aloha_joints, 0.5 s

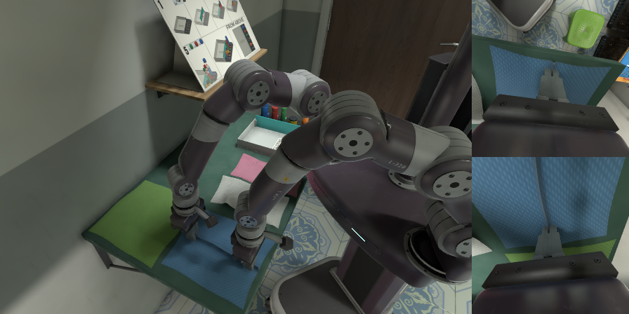R joints -2 46 13 89 0 32 53, 504 -176 13, 1 0 -100, 77 64 0, 2. L joints -33 35 24 96 0 26 -17, 389 -28 14, 0 0 -100, 78 63 0, 2. Torso joints 658. Base. Camera 565 320 704, -29 -71 -64, -92 39 -1
[-0.584, 0.608, 0.412, 1.667, -0.001, 0.458, -0.304, 0.02, -0.032, 0.796, 0.221, 1.553, -0.008, 0.564, 0.920, 0.02, 0.658, 0.000, 0.000, 0.000]

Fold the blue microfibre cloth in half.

[-0.585, 0.573, 0.400, 1.682, 0.001, 0.489, -0.304, 0.00, -0.031, 0.758, 0.216, 1.574, 0.008, 0.585, 0.908, 0.00, 0.658, 0.000, 0.000, 0.000]
